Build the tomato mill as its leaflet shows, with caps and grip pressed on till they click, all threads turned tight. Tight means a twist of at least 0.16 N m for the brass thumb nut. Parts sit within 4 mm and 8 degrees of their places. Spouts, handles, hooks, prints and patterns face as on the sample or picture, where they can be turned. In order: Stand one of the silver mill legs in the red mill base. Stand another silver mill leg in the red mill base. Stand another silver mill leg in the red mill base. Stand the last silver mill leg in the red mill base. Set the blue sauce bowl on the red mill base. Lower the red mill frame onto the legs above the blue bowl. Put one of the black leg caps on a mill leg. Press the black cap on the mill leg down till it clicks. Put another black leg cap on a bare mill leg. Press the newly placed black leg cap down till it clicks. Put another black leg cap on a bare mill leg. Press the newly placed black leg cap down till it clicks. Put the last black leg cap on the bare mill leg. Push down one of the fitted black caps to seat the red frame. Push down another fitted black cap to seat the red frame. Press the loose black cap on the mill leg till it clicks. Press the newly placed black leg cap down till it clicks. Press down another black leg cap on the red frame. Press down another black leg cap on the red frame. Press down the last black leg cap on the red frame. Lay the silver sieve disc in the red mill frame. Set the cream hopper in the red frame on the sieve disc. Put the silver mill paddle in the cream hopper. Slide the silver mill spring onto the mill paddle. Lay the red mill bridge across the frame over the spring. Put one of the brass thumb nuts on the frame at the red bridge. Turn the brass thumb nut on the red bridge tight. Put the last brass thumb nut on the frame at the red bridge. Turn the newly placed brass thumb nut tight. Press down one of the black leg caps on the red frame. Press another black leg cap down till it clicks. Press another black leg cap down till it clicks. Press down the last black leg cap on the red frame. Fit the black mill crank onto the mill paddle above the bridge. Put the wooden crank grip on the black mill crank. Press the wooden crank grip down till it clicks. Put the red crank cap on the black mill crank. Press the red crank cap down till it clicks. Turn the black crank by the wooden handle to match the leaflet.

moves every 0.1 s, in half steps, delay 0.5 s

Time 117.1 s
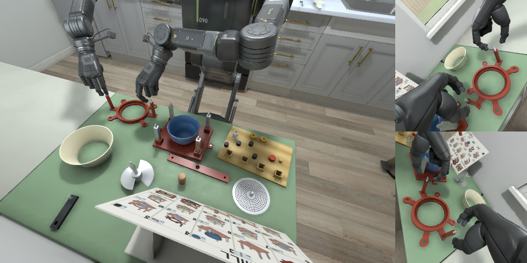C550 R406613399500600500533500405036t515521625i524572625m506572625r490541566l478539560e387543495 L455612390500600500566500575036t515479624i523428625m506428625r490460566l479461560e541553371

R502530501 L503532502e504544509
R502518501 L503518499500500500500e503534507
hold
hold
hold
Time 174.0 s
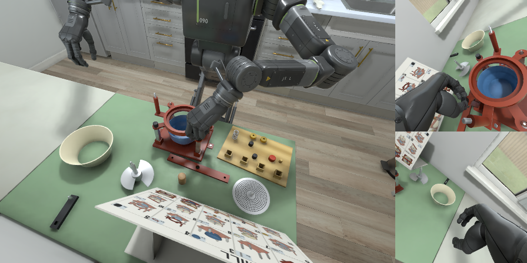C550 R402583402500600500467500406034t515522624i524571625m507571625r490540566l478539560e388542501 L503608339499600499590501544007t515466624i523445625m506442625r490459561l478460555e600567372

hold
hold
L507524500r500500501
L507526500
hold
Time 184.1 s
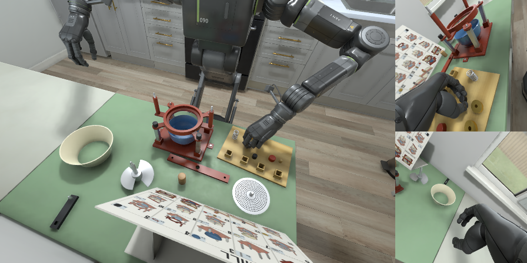C550 R402583402500600500467500406034t515522624i524571625m507571625r490540566l478539560e388542501 L555635351500600501590500543011t515466624i524442625m506439625r490460565l479461559e639563400

L501496498t500492498l500500498
L501484498t500491498m499505498r500499497l500499498
L497470501l500499498e505480499
L485452510i499503499r499499498e504480498
L470438519m500506497r499499499l500499499
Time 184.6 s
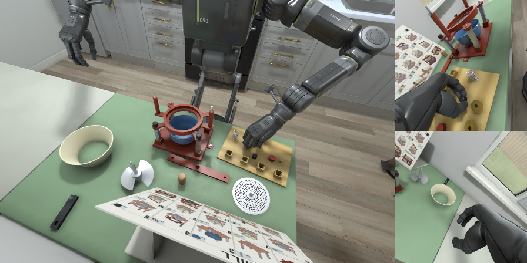C550 R402583402500600500467500406034t515522624i524571625m507571625r490540566l478539560e388542501 L555635351500600501590500543010t515466624i524442624m507440625r491460560l479460554e639563400

L450430533i499504499
L432432543t501491497r500498499
L421436550t501490497
L418436551
L421436550
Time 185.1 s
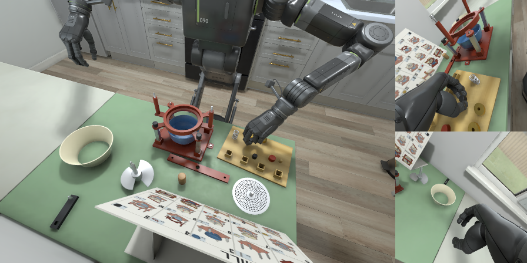C550 R402583402500600500467500406034t515522624i524571625m507571625r490540566l478539560e388542501 L553629352500600501590500543010t515466624i524442624m506440625r490459557l479459551e640560399

L419438549
L416442550t500490497
L412450550e418514434
L404468540e400518433
L393486531e385524435
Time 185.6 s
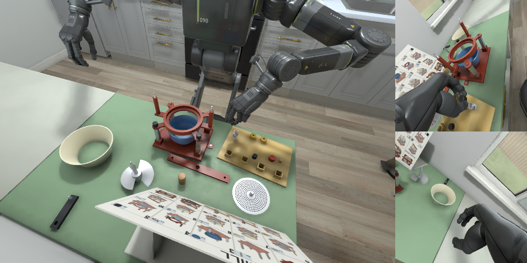C550 R402583402500600500467500406034t515522624i524571625m507571625r490540566l478539560e388542501 L536613363500600501590500543009t515466624i524442625m506440625r490457556l478459551e635561394

L387496521e374528445
L389498517499500502500e377522456
L390500513e378516466
L390500513
L397500513
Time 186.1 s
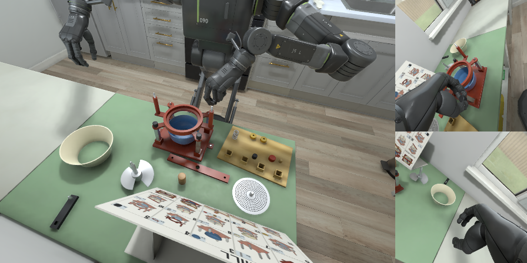C550 R402583402500600500467500406034t515522624i524571625m507571625r490540566l478539560e388542501 L515602374500600501590499543009t515466624i524442625m506440625r490457556l478459551e617565380

L408504513
L439514508
L467522504
L492518502
hold
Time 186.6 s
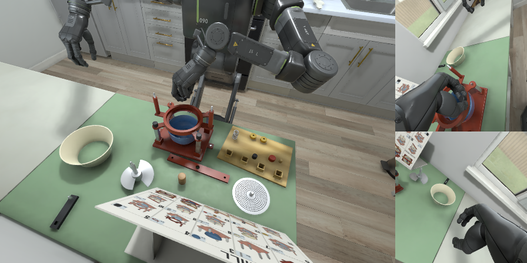C550 R402583402500600500467500406034t515522624i524571625m507571625r490540566l478539560e388542501 L487602378500600501590500543009t515466624i524442625m506440625r490457556l478459551e587570369

hold
hold
hold
hold
L503498499
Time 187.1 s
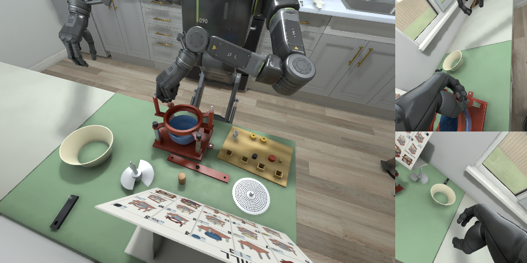C550 R402583402500600500467500406034t515522624i524571625m507571625r490540566l478539560e388542501 L476606379500600500590500544009t515466624i524442625m506440625r490457556l478459551e573573369

L504498500
hold
Lt499489496i499503499
hold
hold
L502504501497498498500
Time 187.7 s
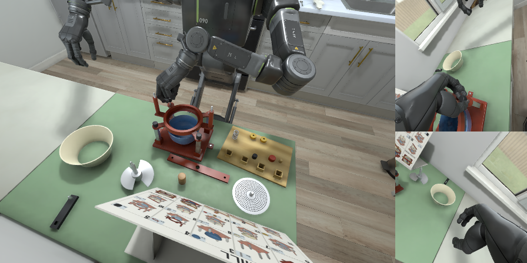C550 R402583402500600500467500406034t515522624i524571625m507571625r490540566l478539560e388542501 L476606379500600500590500543009t515466624i524442625m506440625r490457556l478459551e574573369

L502508501495498497500
L501512503
L502514501498500499500
L502514501t500490497i500503499m500507497
L504512500
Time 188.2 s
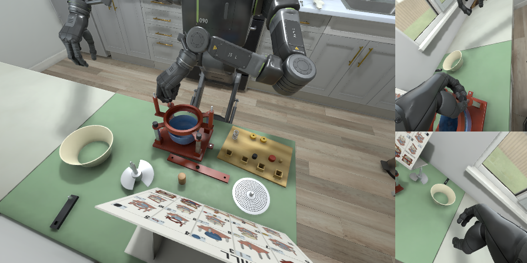C550 R402583402500600500467500406034t515522624i524571625m507571625r490540566l478539560e388542501 L476606379500600500590500543009t514465624i523442625m506440625r490457556l478459551e574573369

hold
L502502501
hold
hold
L503498499
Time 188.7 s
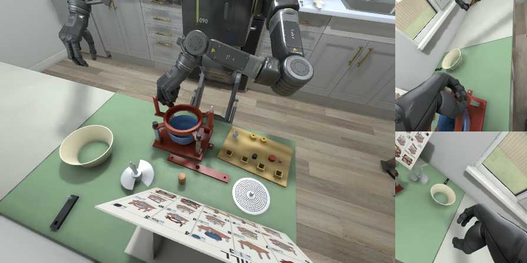C550 R402583402500600500467500406034t515522624i524571625m507571625r490540566l478539560e388542501 L476609379501600498590500544009t514465624i524442625m506440625r490457556l478459551e573574370

Lt500495499i500501500m500504499
Lt499500500i500501500m500501500
Lt500501500i500499500m500499500
Lt500501500i500498500m500498500
Lt500502500i500497500m500498500
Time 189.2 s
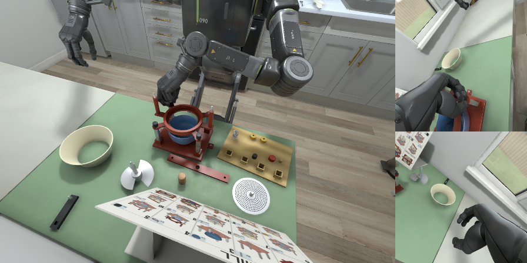C550 R402583402500600500467500406034t515522624i524571625m507571625r490540566l478539560e388542501 L476610379501600498590500544009t514465624i524442625m506440625r490457556l478459551e573575370

Lm500498500
hold
Li500498500r500502502l500501502
L502494501t501501500i500498500r500502506l500502505
L502488501i500498500r500500505l500501504
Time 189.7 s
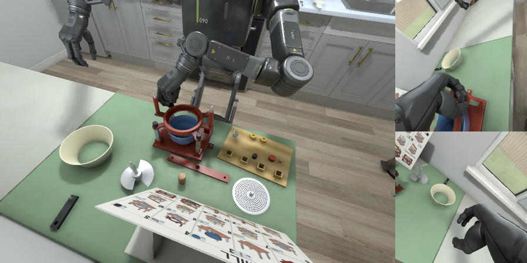C550 R402583402500600500467500406034t515522624i524571625m507571625r490540566l478539560e388542501 L476610379501600498590500544013t514467624i524441625m507438625r490457556l478459551e573575370

L502484501r500501503
Lr500500502l501501503
Lt500501500r500500502
Li500499500r500500502l501501503
Lr500500502
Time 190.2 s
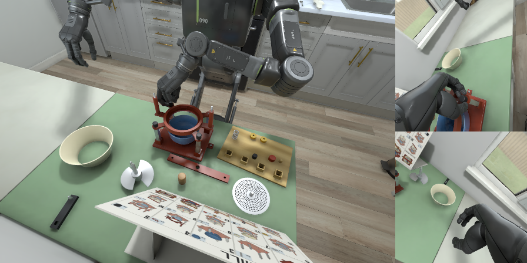C550 R402583402500600500467500406034t515522624i524571625m507571625r490540566l478539560e388542501 L476609379501600498590500544017t514469624i524438625m507436625r490459560l478460554e573575370

Lt500497500i499502500m500503500r500501503l500500502
Lt500495500i499504500m500505500
Lm500505500
Lt500495500i500504500m500505500
Lt500495500i500504500m500501500
Lt500501500
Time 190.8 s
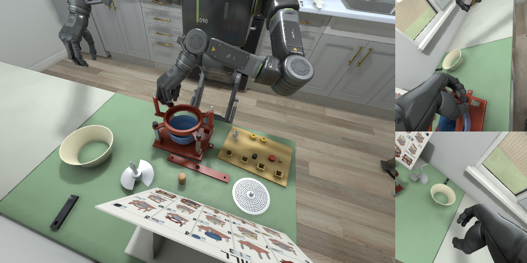C550 R402583402500600500467500406034t515522624i524571625m507571625r490540566l478539560e388542501 L476608379501600498590500544019t515470624i524436625m507436625r490459564l479461559e573574370

Li500504500
Lt501492497i500502499m499505498r500500499l500500499
Lt501489497r500499498l500499498
Lt501490498i499501499r500500497l501500497
Lt500493498i499503499r500500497l501500497
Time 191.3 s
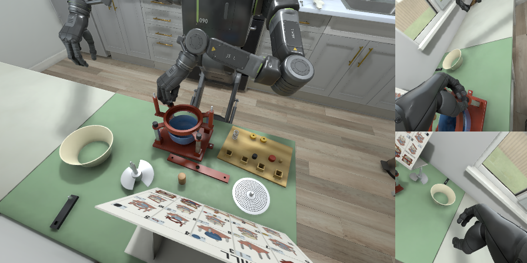C550 R402583402500600500467500406034t515522624i524571625m507571625r490540566l478539560e388542501 L476608379501600498590500544009t515465625i524442625m507441626r490460566l479461560e573574369

Lm500505498r500500497l500500498
hold
Ll500499499
L502502501
L503506499
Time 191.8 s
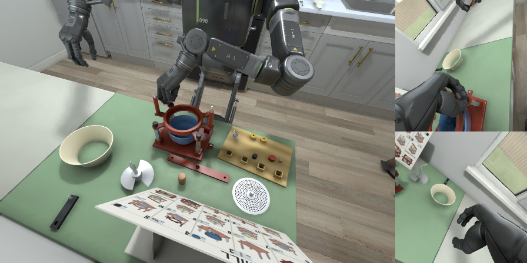C550 R402583402500600500467500406034t515522624i524571625m507571625r490540566l478539560e388542501 L476608379501600498590500544006t515463624i524442625m506441626r490460564l479461557e573574369

L503510499r500500501l500500501
L504514500
L504518500
L504522500
L504522500
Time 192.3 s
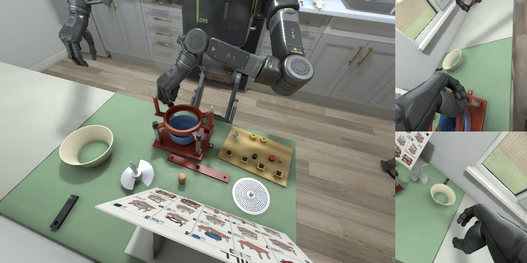C550 R402583402500600500467500406034t515522624i524571625m507571625r490540566l478539560e388542501 L476608379501600498590500544006t515464624i523443625m506442625r490459561l479460555e573574370

hold
hold
L506524501t501492498i500501499m500504499
L506526501
hold
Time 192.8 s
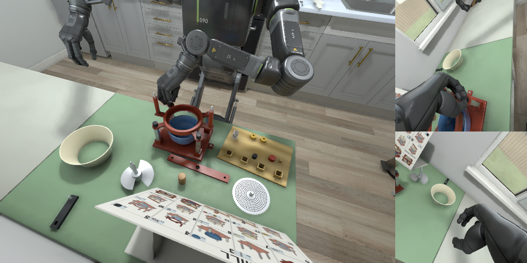C550 R402583402500600500467500406034t515522624i524571625m507571625r490540566l478539560e388542501 L476609379500600497590501544007t515465624i523443625m506442625r490459562l478460556e573575370

Li499502500
Lt501490498
Lt501489497i499504499
Lt501487497i499505499
L504504500t501486496i499505498m500506498
L503492499
L501484498t501485495i499507498m500507498r500499499l501500499
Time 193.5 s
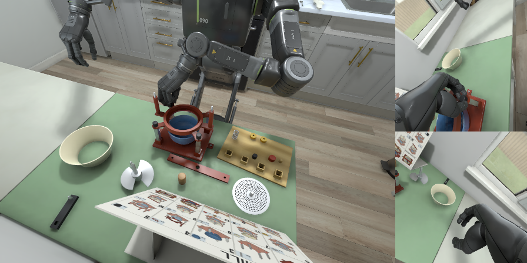C550 R402583402500600500467500406034t515522624i524571625m507571625r490540566l478539560e388542501 L476611380501600497590500544009t515466624i524441625m506441625r490459562l478460556e574576370

L500480500t501484495m500508497
L500480500t501483494i498509497m500509496
Lt502482493i498510496m500510495l500500499
L502488501t502481493m500511495r499500499
L502490501t502480493i498510496r499500498l500499499
Lt502479492i497511496m499512494l500499498
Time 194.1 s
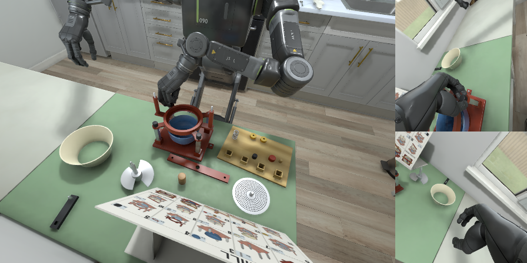C550 R402583402500600500467500406034t515522624i524571625m507571625r490540566l478539560e388542501 L476610379502600498590499544009t515465625i524441625m506441626r490459562l479460556e573575370

Lt502478491r500499498
Lt501489496i498506498m500506497r500500499l500500499
Lt500501500i501500500m501500500r500500501l500501501
Li501499500m501499500
Lt500501500i500498500m500498500
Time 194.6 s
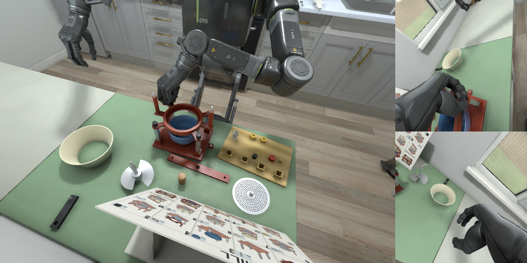C550 R402583402500600500467500406034t515522624i524571625m507571625r490540566l478539560e388542501 L476608379502600498590499544009t515465625i525441625m506441626r490459561l479460555e573574370

Lt500501500i500498500m500498500
Lt500502500i500497500m500498500
Lt500508500i500492500m500492499r500500502l501500502
Li499493500
Lm500495499r500500503
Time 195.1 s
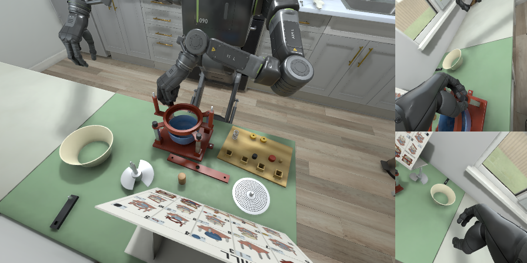C550 R402583402500600500467500406034t515522624i524571625m507571625r490540566l478539560e388542501 L476608379501600498590500544012t515467625i525440626m506439626r490459560l478460554e573574370

Li499499500m500499500l500500502
Lm500501500r500500502
Lr500500502l500500502
L502492501e498488496
L502482501r500501501
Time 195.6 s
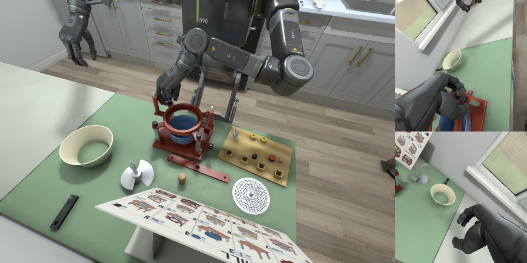C550 R402583402500600500467500406034t515522624i524571625m507571625r490540566l478539560e388542501 L476608379501600498590500544027t515474625i524432626m506431626r490459562l479460556e573574370

L502474501r500501501
L502472501l501501501
L503474499
hold
hold
hold
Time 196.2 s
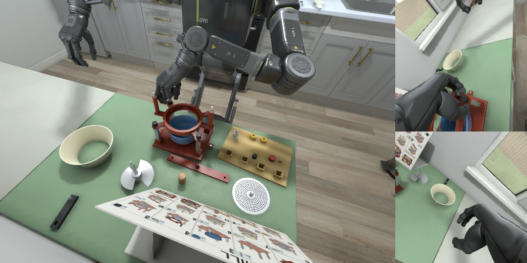C550 R402583402500600500467500406034t515522624i524571625m507571625r490540566l478539560e388542501 L476606379501600498590500544028t515475625i524432626m506431625r490459565l478460559e573572369

L515498498500504500500
L534498497500510500500
L562498493500518500500
L587500492500524500500
L606498487500530500500
L615498487502532501500
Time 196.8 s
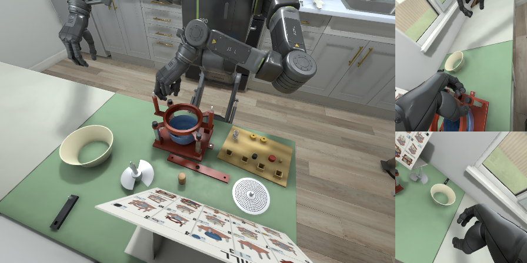C550 R402583402500600500467500406034t515522624i524571625m507571625r490540566l478539560e388542501 L476602379501600498590500544028t515475625i524432626m506431625r490460566l479461560e572570368

L615498487502534501500
L615500487502534501500
L614500485500534500500
L616504479501534498500
L610512468503536499500
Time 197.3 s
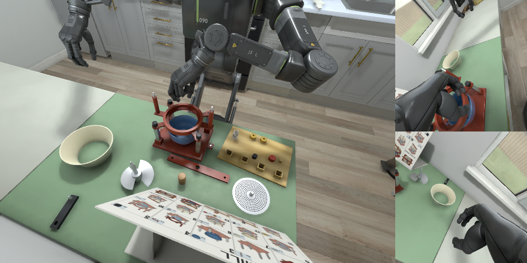C550 R402583402500600500467500406034t515522624i524571625m507571625r490540566l478539560e388542501 L492602377501600497596500530028t515475625i524432626m506431625r490460566l479461560e590569370

L602522454503536499500
L591534438502538501500e541484532
L578544428500538500500e517498515
L567550419500536500500e496510500
L561552418501534498500
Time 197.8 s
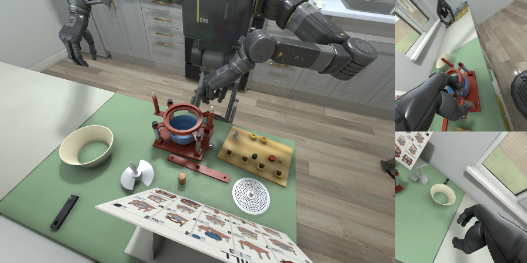C550 R402583402500600500467500406034t515522624i524571625m507571625r490540566l478539560e388542501 L519603374500600498600500502028t515475625i524432626m506431625r490460566l479461560e620563381

L559552417501534498500
L557552417500534500500
L554552423500532500500
L548552431498528499500
L535546453498520499500
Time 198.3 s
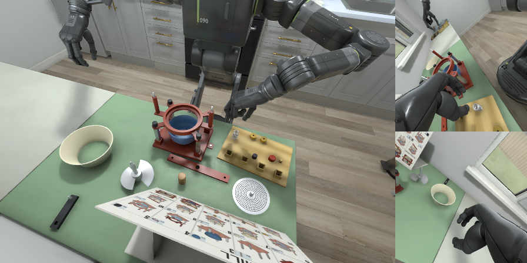C550 R402583402500600500467500406034t515522624i524571625m507571625r490540566l478539560e388542501 L540611359499600499596501472028t515475625i524432626m506431625r490460566l479461560e629562388

L519538476
L507522492499504497500
hold
hold
hold
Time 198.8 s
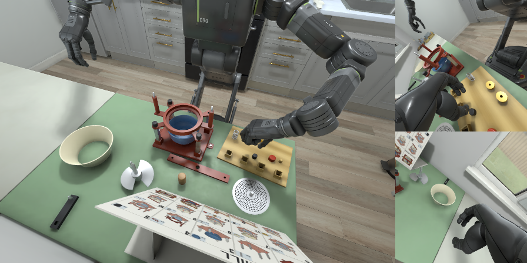C550 R402583402500600500467500406034t515522624i524571625m507571625r490540566l478539560e388542501 L553624340499600501586501448028t515475625i524432626m506431625r490460566l479461560e620567383

hold
hold
hold
L499498502
hold
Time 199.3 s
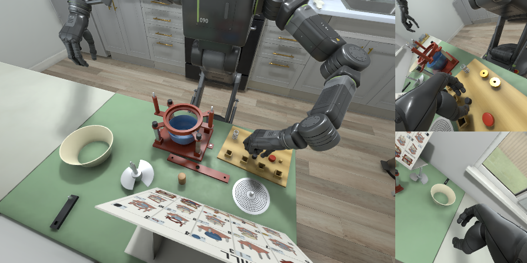C550 R402583402500600500467500406034t515522624i524571625m507571625r490540566l478539560e388542501 L556629337500600500583500444028t515475625i524432626m506432625r490460566l479461560e617569381

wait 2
L502512501499500502500
L502524501
L502532501
L502528501
L502518501
hold
L500500500
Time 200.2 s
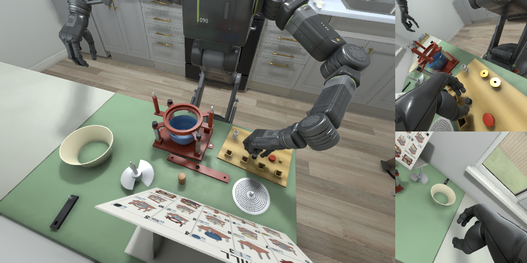C550 R402583402500600500467500406034t515522624i524571625m507571625r490540566l478539560e388542501 L556630337500600500583500444028t515475625i524432626m506432625r490460566l479461560e617569381

hold
hold
Lt500493500i500506500m500505500
hold
Li500506500m500505500
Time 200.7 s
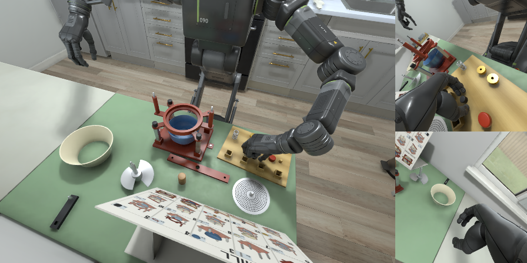C550 R402583402500600500467500406034t515522624i524571625m507571625r490540566l478539560e388542501 L556635337500600500583500444028t515475625i524432626m506432625r490460566l479461560e616572382

Lt500492499i500506500m500506500
Lt500492499i500506500m500505500
Lt500492499i500506500m500506500
Lt500498499i500507499m500506499
Lt500495498i499503499m500502499
Lt501490497i499504498m500502498r500500499l500500499
Lt501485496i498504498m500503498r500500497l500500497
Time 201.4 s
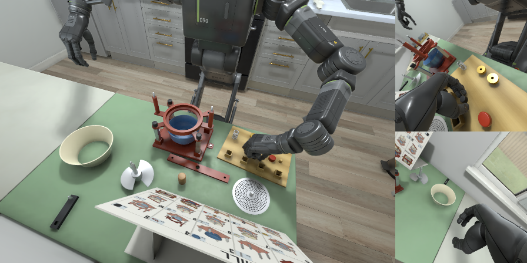C550 R402583402500600500467500406034t515522624i524571625m507571625r490540566l478539560e388542501 L556635337500600500583500444018t515471625i524439626m506437626r490460566l479461560e616572382

Lt502485496i499505498m500504498l501500497
Lm500505498r500500497
Li499506498r500500497l501499497
hold
hold
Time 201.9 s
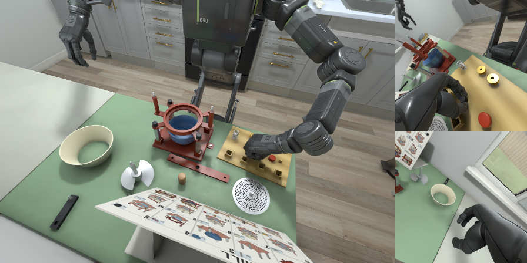C550 R402583402500600500467500406034t515522624i524571625m507571625r490540566l478539560e388542501 L556635337500600500583500444011t515469625i524443626m506442625r490460566l479461559e616572382

L502484501r500500497l500500498e505488499
L498466503e510480499
L490442513499506502500
L480428530500512500500t502488497r500499498l500499498
L465418547500518500500
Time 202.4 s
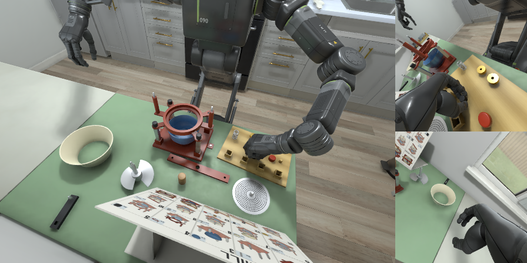C550 R402583402500600500467500406034t515522624i524571625m507571625r490540566l478539560e388542501 L556635337500600500583500444009t515466624i524443626m506441625r490460561l479460555e616572382

L454416561500524500500
L447414569500528500500r499499499l500499499
L446418570503528499500
L440426569503528499500e474480477
L429438567502528501500r500498499e459484471
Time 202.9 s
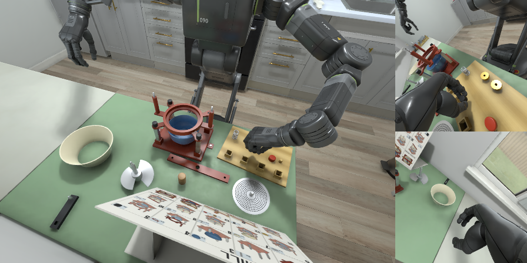C550 R402583402500600500467500406034t515522624i524571625m507571625r490540566l478539560e388542501 L554626339499600499581500441009t515466624i524443626m506441625r490460558l479460553e618568381

L410460556500530500500e435492461
L397484543500528500500
L393500531501526498500
L399504524502524501500
L431514514502516501500
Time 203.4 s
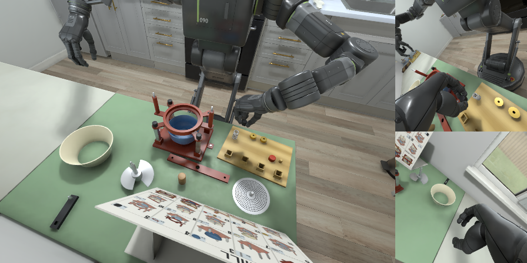C550 R402583402500600500467500406034t515522624i524571625m507571625r490540566l478539560e388542501 L541607355500600500566500425009t515466625i524443626m506441625r490459557l478458551e616563379

L463522508499508502500
L489520503500502500500
L499508502
hold
hold
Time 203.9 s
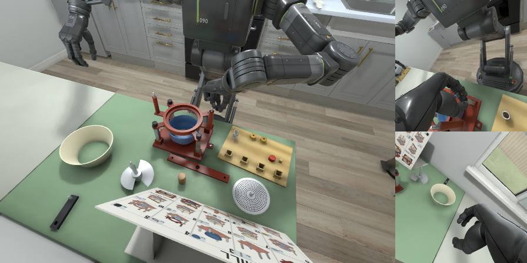C550 R402583402500600500467500406034t515522624i524571625m507571625r490540566l478539560e388542501 L518602365501600500548500412009t515466625i524443626m506441625r490457556l478458551e596564369

L503504502498500503500
L505512503
L508516502500500504500
L506514501
L504512500
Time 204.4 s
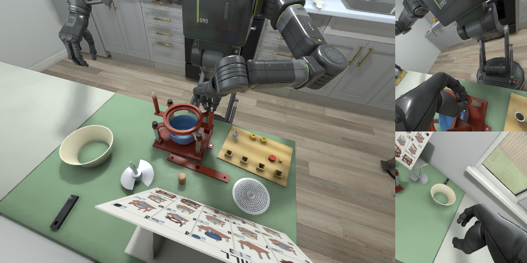C550 R402583402500600500467500406034t515522624i524571625m507571625r490540566l478539560e388542501 L512606366501600501544500410009t515466625i524443626m506441625r490457556l478458551e591566369

L502512501
hold
L502504501
hold
hold
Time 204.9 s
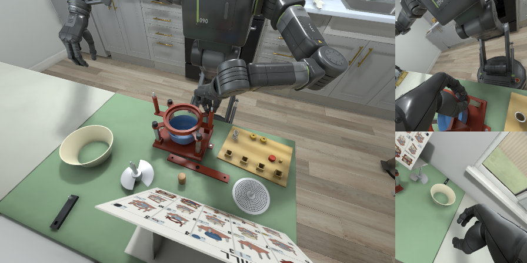C550 R402583402500600500467500406034t515522624i524571625m507571625r490540566l478539560e388542501 L513608366498600500544501410009t515466625i524443626m506441625r490457556l478458551e592567369

Lt501494498i499503499m500502499
Lt499500500i500501500m500501500
Lt500501500i500499500m500499500
Lt500501500i500498500m500498500
Lt500501500i500497500m500497500
hold
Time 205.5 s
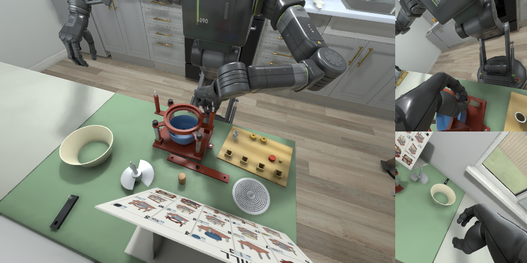C550 R402583402500600500467500406034t515522624i524571625m507571625r490540566l478539560e388542501 L513610367498600500544501410009t515466625i524443626m506442625r490457556l478458551e592568370

Lt500501500m500497501
Lm500497501
L503496499
L502488501m500496502
L502486501
